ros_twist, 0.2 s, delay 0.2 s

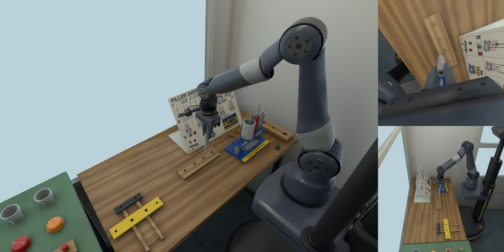R 457 120 185, 1 0 -100, 99 -11 1, 19. Base. Camera -39 610 778, 62 -49 -62, -64 -77 -3

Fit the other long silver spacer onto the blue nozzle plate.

twist: {linear: {x: -0.063, y: -0.164, z: 0.156}, angular: {x: 0.00, y: 0.00, z: 0.00}}
gripper: {position: 0.015}
cmd_vel: {linear: {x: 0.000, y: 0.000}, angular: {z: 0.00}}
